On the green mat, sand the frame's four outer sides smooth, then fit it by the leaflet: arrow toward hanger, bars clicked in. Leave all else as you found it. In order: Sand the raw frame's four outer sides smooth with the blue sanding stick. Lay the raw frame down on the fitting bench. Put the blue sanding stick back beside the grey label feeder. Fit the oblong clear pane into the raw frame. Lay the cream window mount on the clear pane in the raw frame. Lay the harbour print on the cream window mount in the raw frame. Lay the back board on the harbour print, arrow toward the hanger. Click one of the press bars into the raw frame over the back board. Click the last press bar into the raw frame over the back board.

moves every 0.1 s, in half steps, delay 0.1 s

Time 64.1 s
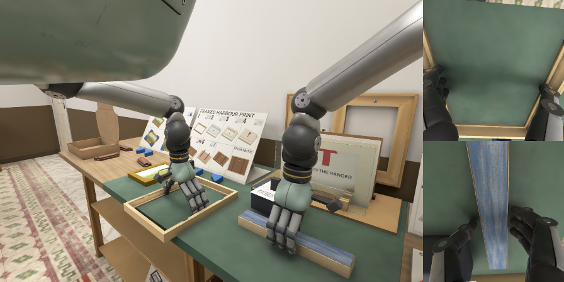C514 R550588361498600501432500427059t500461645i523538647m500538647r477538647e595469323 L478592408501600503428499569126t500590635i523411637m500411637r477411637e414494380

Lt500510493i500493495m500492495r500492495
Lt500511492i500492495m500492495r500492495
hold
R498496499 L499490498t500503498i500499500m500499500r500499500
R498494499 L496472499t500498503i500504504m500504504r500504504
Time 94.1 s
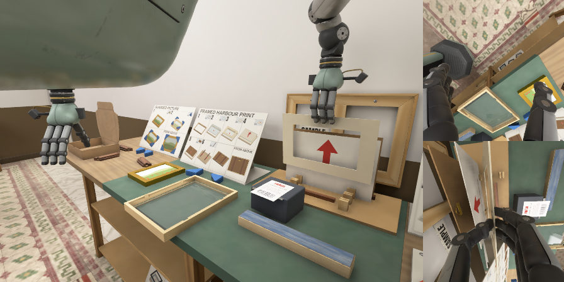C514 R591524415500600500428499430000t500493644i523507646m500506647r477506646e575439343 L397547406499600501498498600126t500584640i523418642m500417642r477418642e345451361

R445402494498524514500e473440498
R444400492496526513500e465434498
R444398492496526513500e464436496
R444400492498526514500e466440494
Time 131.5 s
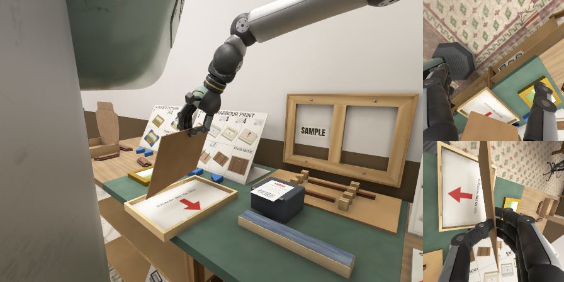C514 R487534410452584524425446538000t500493644i523507646m500507646r477507646e587453363 L396547406498600501497499600126t500584640i523418642m500417642r477418642e351449354

L499498498
hold
hold
hold
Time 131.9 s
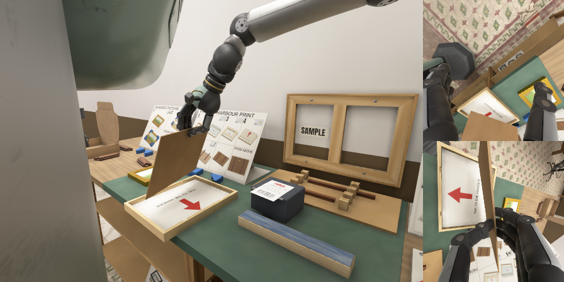C514 R487533410452585524424447538000t500493644i523507646m500507646r477507646e587453363 L396547406498600501497499600126t500584640i523418642m500417642r477418642e351449354

R499500498
R497518495502502501500
R494538492504502501500
R492550491506504502500t500523488i500481489m500480488
R490550493508506502500
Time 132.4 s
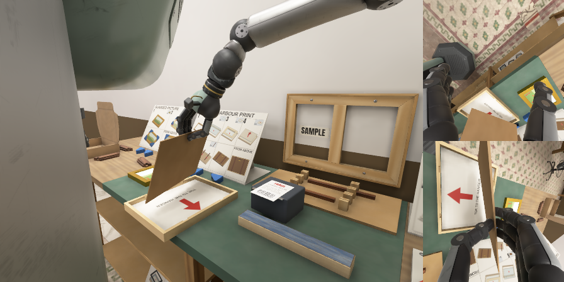C514 R486538410452584525425446538000t500493644i523507646m500507646r477507646e587455364 L396547406498600501497499600126t500584640i523418642m500417642r477418642e351449354

R487536494507512504500
R482516497508518509500
R480506498509522511500
R478506498511522514500
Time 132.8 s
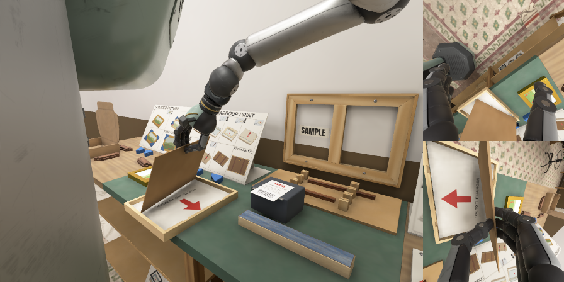C514 R483546409452581534430441541000t500493644i523507646m500507646r477507646e586461364 L396547406498600501497499600126t500584640i523418642m500417642r477418642e351449354

R478506498511522514500
R480508498509522511500e491520510
R493512490507516510500
R511518478508510509500
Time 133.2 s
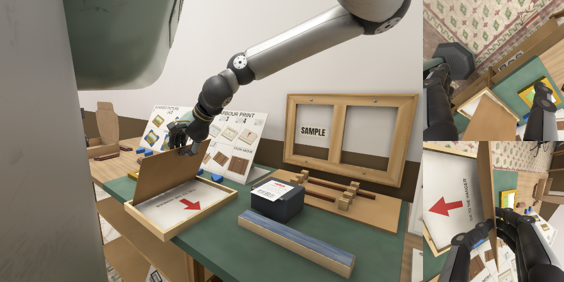C514 R479548410452574547444432548000t500493644i523507646m500507646r477507646e585466365 L396547406498600501497499600126t500584640i523418642m500417642r477418642e351449354

R528524469507506506500
R538530461505502506500
R540538462
R537546465
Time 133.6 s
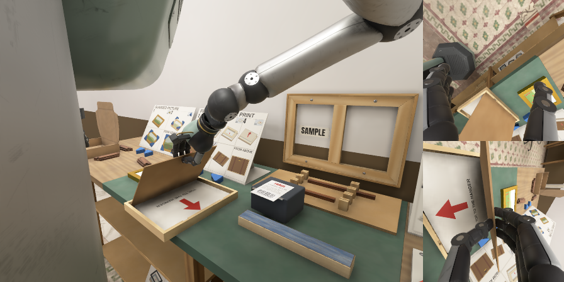C514 R483554404451569553450428548000t500492644i523506646m500506646r477507646e590470358 L396547406498600501497499600126t500584640i523418642m500417642r477418642e351449354

R529550471
R524556474
R521556479e494522498
R518556480t500526485i500483491m500482490r500482490e490522505
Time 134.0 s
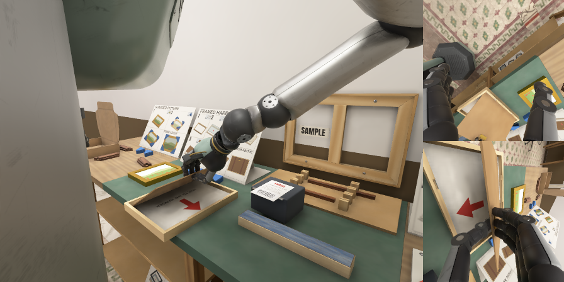C514 R490565398450569553450427547000t500491645i523506645m500506645r477506646e593475352 L396547406498600501497499600126t500584640i523418642m500417642r477418642e352449354

R515554484
R512550487
R509542490
R506534493t500522488i500488494m500487493r500487493
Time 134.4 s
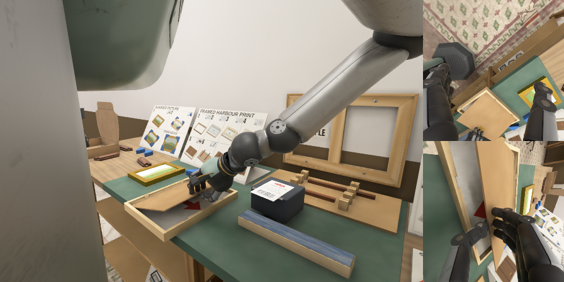C514 R494577394449568553450427547000t500489646i523505645m500505645r477505645e591480352 L396547406498600501497499600126t500584640i523418642m500417642r477418642e352450354

R504522493494500492500t500509496i500496498m500496498r500496498
R505510491488500484500t500501499i500501500m500501500r500501500
R502500494481500480500t500502499
R496498499476500476500t500503499i500501500m500501500r500501500
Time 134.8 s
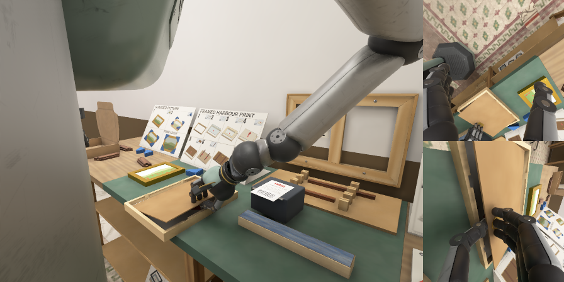C514 R495582393452572550448430549003t500485647i523506645m500506645r477506645e590482353 L396547406498600501497499600126t500584640i523418642m500417642r477418642e352450354

R494498500476500474500t500503499r500501500
R494498500476500474500t500501498i500502500m500502500r500502500e458480559
R496500501476500476500t500498497i500506500m500506500r500506500
R498502501480500477500t500496496i500511500m500511500r500511500
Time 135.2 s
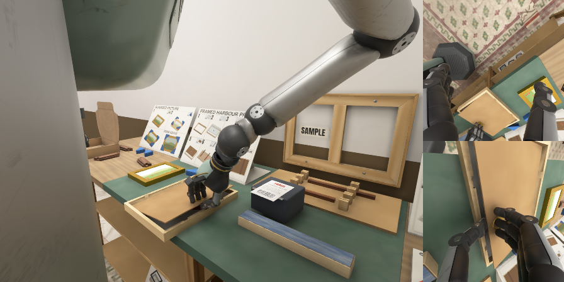C514 R495582393465586538438449559009t500482648i523510645m500510646r477509646e585477361 L396547406498600501497499600126t500584640i523418642m500417642r477418642e352450354

R498502499481500478500t500496497i500513501m500512501r500512501
R499500498483500480500t500496498m500511502r500509501
R502500494486500485500t500497499i500502501m500505501r500504501
R505498491489500488500t500499500i500497500m500499500r500499500
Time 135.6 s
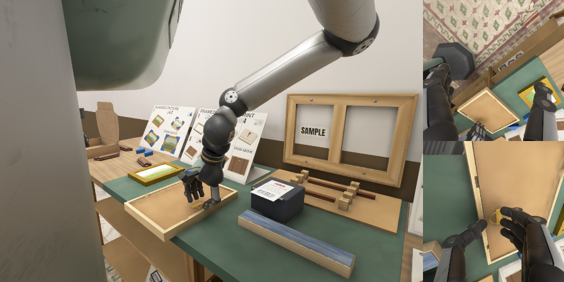C514 R495582394479594525432468565025t500479644i523522646m500521646r477521646e576475372 L396547406498600501497499600126t500584640i523418642m500417642r477418642e352450354

R504498493493500494500t500501501i500496500m500497500
R501498496m500497500r500498500
hold
hold
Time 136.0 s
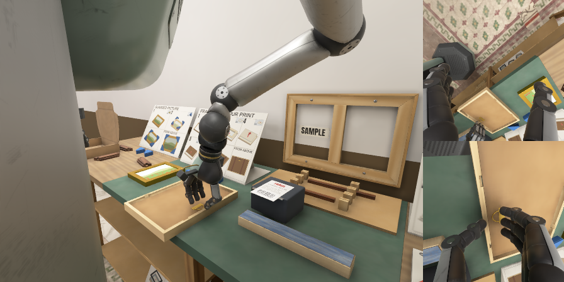C514 R496582393484597521430474567024t500478644i523519646m500520647r477520646e573474374 L396547406498600501497499600126t500584640i523418642m500417642r477418642e351449354

hold
hold
R499500498
R497500497
hold
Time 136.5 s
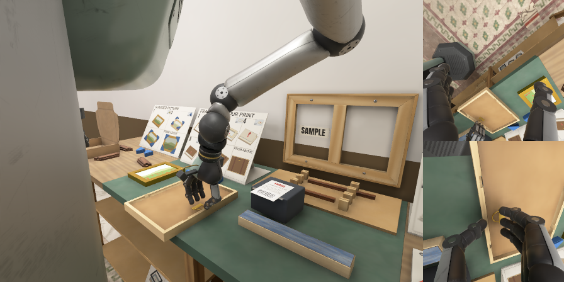C514 R496582393484597520430475567023t500479645i523519646m500520647r477519647e573474374 L396547406498600501497499600126t500584640i523418642m500417642r477418642e351449354

hold
hold
R503480497
R507458496500498500500e508470500
R523442500501492498500e521458492
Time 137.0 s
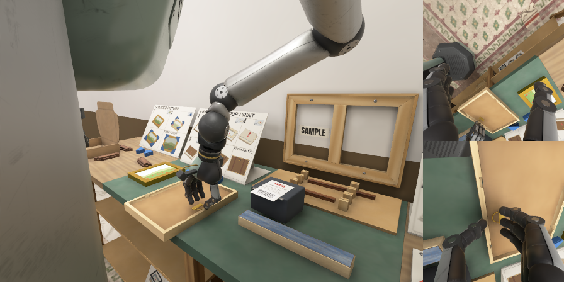C514 R496581392484597520430475567023t500479645i523519646m500520647r477519647e573474374 L396547406498600501497499600126t500584640i523418642m500417642r477418642e351450354

R545438509499482496500i500501500
R572444519500470494500
R595454526500460494500t500499500m500501500r500501500
R607462531498456491500
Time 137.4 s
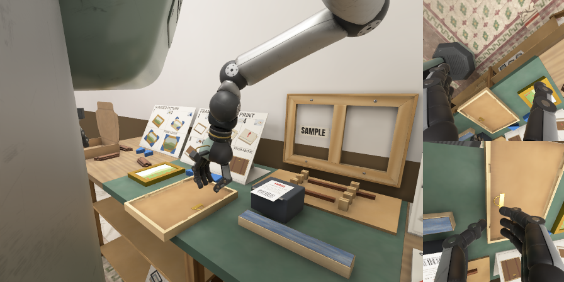C514 R505568395485597518421477557023t500479645i523519646m500520647r477519647e582464368 L396547406498600501497499600126t500584640i523418642m500417642r477418642e351449354

R609464532500454492500
R607464531500452492500
R607464531501452490500t500499500i500501500
R606464531499454489500e520482466
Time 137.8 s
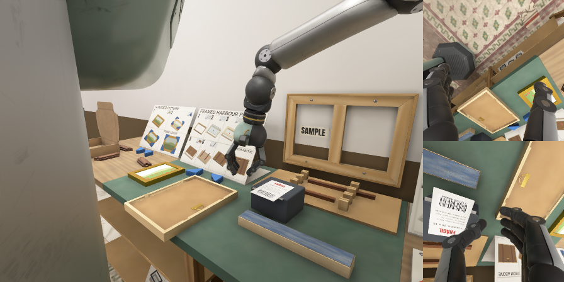C514 R530560401485598512405482526024t500478645i523520646m500520647r477520647e595458353 L396547406498600501497499600126t500584640i523418642m500417642r477418642e351449354

R607464531499454489500t500499500i500501500m500501500r500501500e514480475
R607468533501452490500
R607476531501450490500
R604496530499446489500
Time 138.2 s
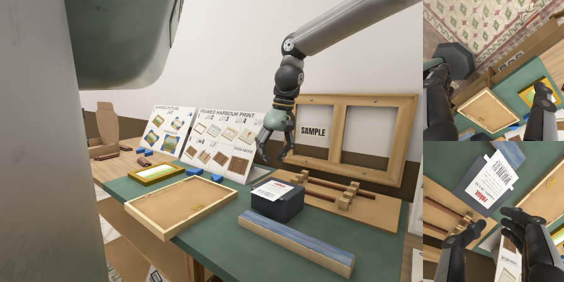C514 R553553409488599507401488492026t500477645i523521646m500521647r477521647e599455346 L396547406498600501497499600126t500584640i523418642m500417642r477418642e351450354

R596520528500442487500t500499500i500501500m500501500r500501500
R581552522500442487500
R564574517501446488500
R545580511501454490500e475516543
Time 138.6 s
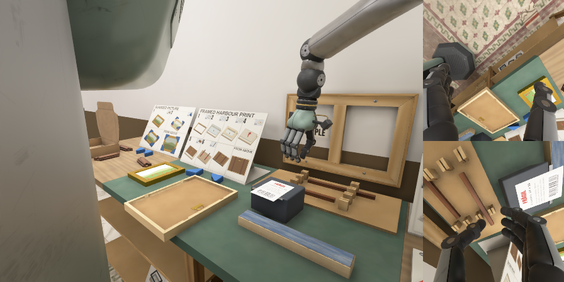C514 R575558415493600501412495452027t500477645i523521646m500522647r477522647e597456348 L396547406498600501497499600126t500584640i523418642m500417642r477418642e351449354

R526572505500464492500e474516540
R514554502502476494500e480514534
R508534500503486497500
R502516499502492499500
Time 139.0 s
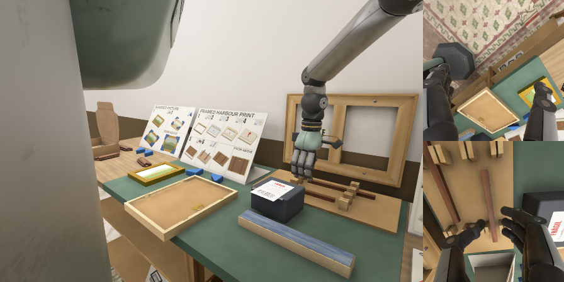C514 R582574417498600500429499430028t500476645i523522646m500522647r477522647e593459356 L396547406498600501497499600126t500584640i523418642m500417642r477418642e351449354

hold
hold
hold
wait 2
R499496498
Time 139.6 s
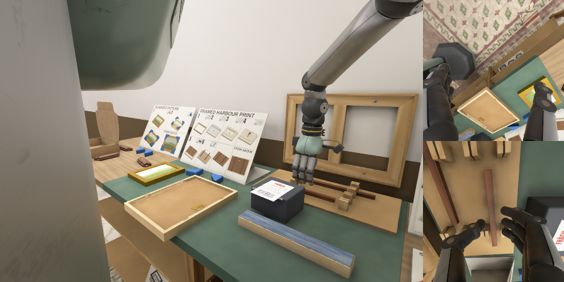C514 R583576417499600501431500427028t500476645i523522646m500522647r477522647e592460356 L396547406498600501497499600126t500584640i523418642m500417642r477418642e351449354

hold
R499496498
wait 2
R504512495499500498500
R510530493497500497500
R510538493m500499500r500499500
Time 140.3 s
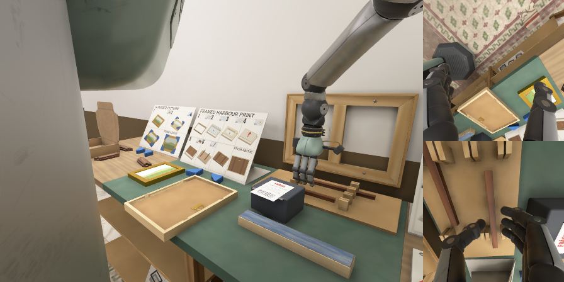C514 R584578417500600500431500427028t500476645i523522646m500522647r477522647e592460357 L396547406498600501497499600126t500584640i523418642m500417642r477418642e351449354

R506536495t500501500i500499500
R501530496501500498500t500503499m500498499r500498499
R499524496t500501500m500499500r500499500
R499512498
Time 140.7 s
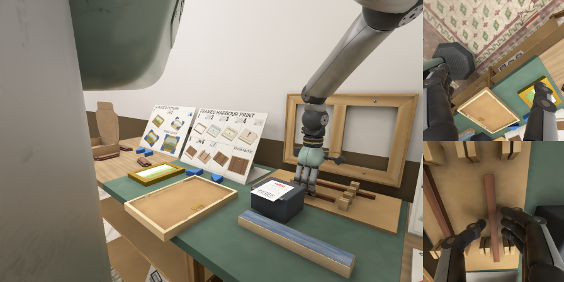C514 R585586416501600499431500427025t500478644i523521646m500521646r477521646e590464360 L396547406498600501497499600126t500584640i523418642m500417642r477418642e351449354

hold
R499498498
Rt500501500i500499500m500498500r500498500
Rt500505500i500496500m500495500r500495500
Rt500508500i500492500m500495500
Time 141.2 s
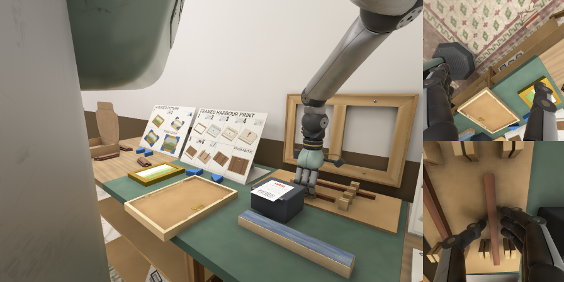C514 R585587416501600499431500427024t500478645i523520646m500520647r477520647e589465360 L396547406498600501497499600126t500584640i523418642m500417642r477418642e351449354

Rt500504500i500496500m500495500r500495500
Rt500504500i500496500m500495500r500495500
Rt500504500i500496500m500495500r500495500
Rt500511496i500495498m500495498r500495498
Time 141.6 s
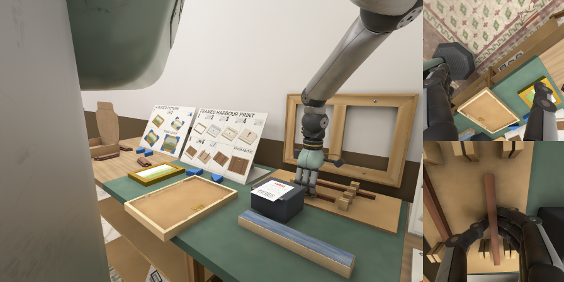C514 R585587416501600499431500427014t500483645i523515646m500514647r477514647e589465360 L396547406498600501497499600126t500584640i523418642m500417642r477418642e351449354

Rt500523488i500489495m500489495r500490495
Rt500529483i500485493m500485493r500486493
Rt500527484i500486494
Rt500527484i500485494m500484493r500485494
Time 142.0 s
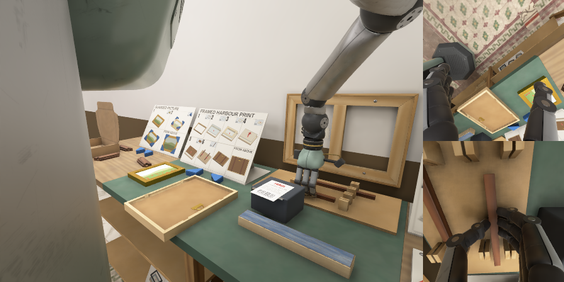C514 R585587416501600499431500427010t500486644i523513646m500513646r477514646e589465360 L396547406498600501497499600126t500584640i523418642m500417642r477418642e351449354

Rt500527484r500485493
Rr500484493
R499494498
R499476498
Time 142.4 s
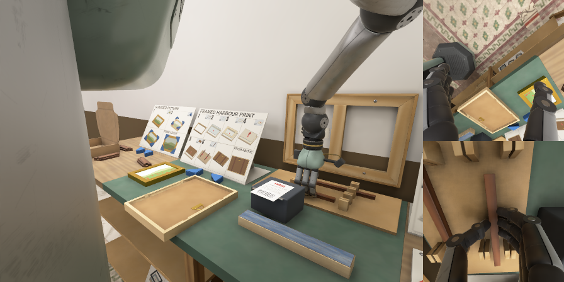C514 R585587416501600499431500427009t500486643i523514646m500514646r477514646e589465360 L396547406498600501497499600126t500584640i523418642m500417642r477418642e351449354

R497456497
R492436498
R483426495
R455430489
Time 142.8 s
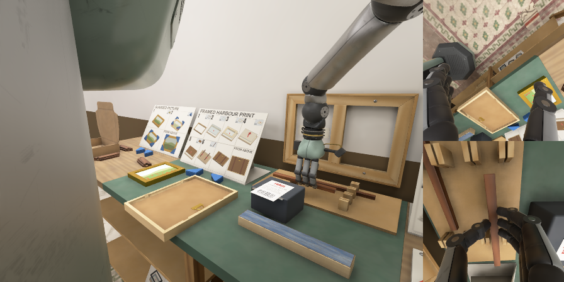C514 R584577416501600499431500427009t500486643i523514646m500514646r477514646e592461357 L396547406498600501497499600126t500584640i523418642m500417642r477418642e351449354

R426440483
R404448480
R396452478499502502500
R395454475
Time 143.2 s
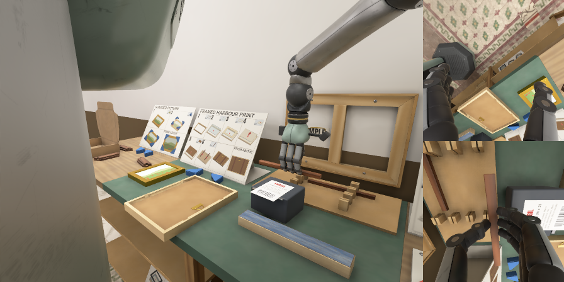C514 R568565413501600500431501427009t500486643i523514646m500514646r477514646e594457354 L396547406498600501497499600126t500584640i523418642m500417642r477418642e351449354

R393454475
R393456475t500527485i500484493m500483492e473480536
R392460477
R390472476
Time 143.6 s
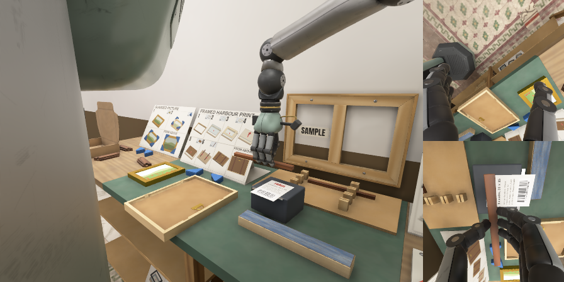C514 R544555408501600500431501428009t500486643i523514646m500514646r477514646e591454358 L396547406498600501497499600126t500584640i523418642m500417642r477418642e351450354

R387488473
R387504473
R389520474e431506565
R395536475499500502500
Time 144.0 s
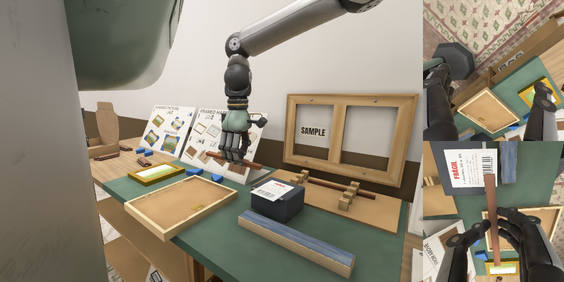C514 R520554403501600500431501428009t500486643i523514646m500514646r477514646e581453370 L396547406498600501497499600126t500584640i523418642m500417642r477418642e351449354

R397548476
R400554477
R403554476
R403554476e409536540
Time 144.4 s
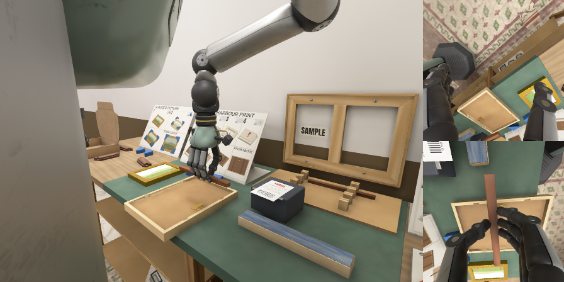C514 R498565398501600500431500428009t500486643i523514646m500514646r477514646e563459383 L396547406498600501497499600126t500584640i523418642m500417642r477418642e352449354

R403554476
R412548479
R424540482
R446530486
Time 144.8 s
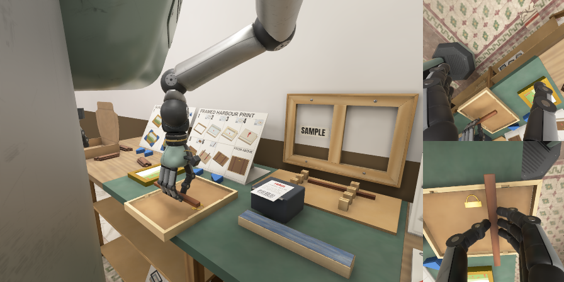C514 R477577394501600500431500428009t500486643i523514646m500514646r477514646e543468390 L396547406498600501497499600126t500584640i523418642m500417642r477418642e351449354

R467518490
R485508494
R497500497501502502500
R501498498
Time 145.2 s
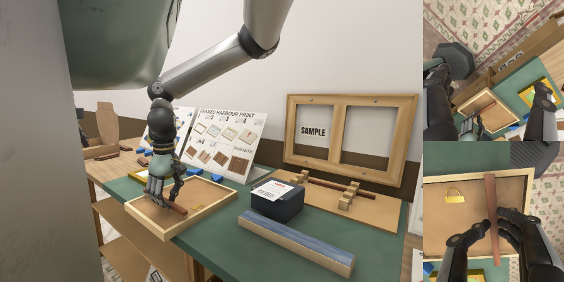C514 R470581392501600500431500428009t500486643i523514646m500514646r477514646e534473391 L396547406498600501497499600126t500584640i523418642m500417642r477418642e351449354

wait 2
Rt500526486
R502500499
R504500499
hold
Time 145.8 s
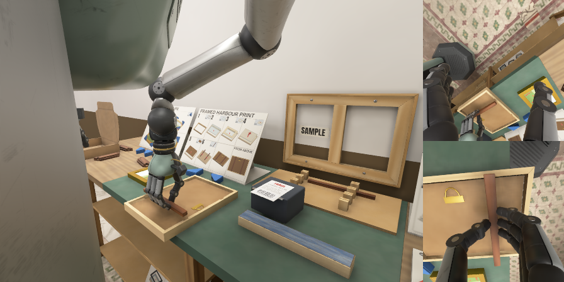C514 R471581392500600500430500428009t500486643i523514646m500513646r477514646e535473391 L396547406498600501497499600126t500584640i523418642m500417642r477418642e351449354

hold
hold
R500504500496498501500
R502512501491498502500
R502512499493500502500
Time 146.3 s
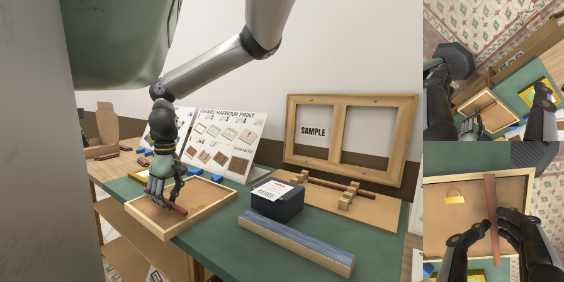C514 R471581393500600499431499428009t500486643i523514646m500513646r477514646e535473391 L396547406498600501497499600126t500584640i523418642m500417642r477418642e351449354

R501508498
R501510498
R501514498
hold
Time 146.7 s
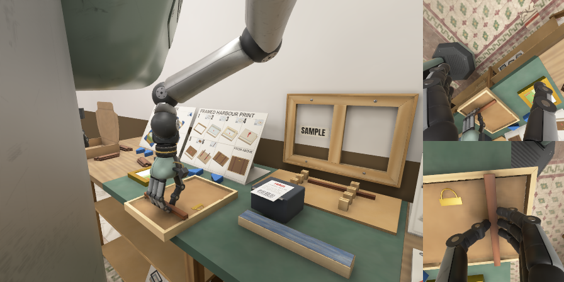C514 R471584393499600496431496428009t500486643i523514646m500514646r477514646e535475390 L396547406498600501497499600126t500584640i523418642m500417642r477418642e351449354

hold
hold
R502502499t500520490i500487494m500487494r500488495
Rt500507497i500496498m500495498r500496498
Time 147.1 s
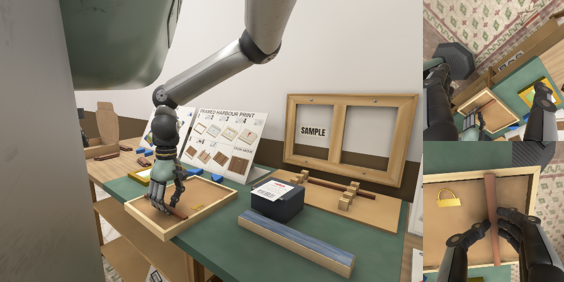C514 R471585393499600496431496428009t500486643i523514646m500514646r477514646e535476390 L396547406498600501497499600126t500584640i523418642m500417642r477418642e351449354

Rt500499500i500501500m500501500r500501500
R501500498
hold
R501498498t500499500i500501500m500501500r500501500
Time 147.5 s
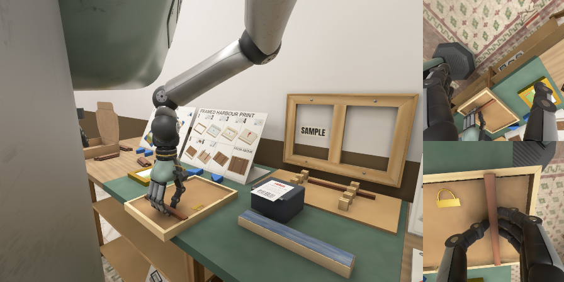C514 R471586393499600496431496428014t500484644i523515646m500515647r477515646e535476390 L396547406498600501497499600126t500584640i523418642m500417642r477418642e351449354

R495492503502500499500t500498500i500502500m500502500r500502500
R490488507505500497500t500501500i500499500m500498500r500499500
R482488513507500498500t500512496i500493498m500492498r500493498
R478492517507500498500t500522489i500487495m500486495r500487495
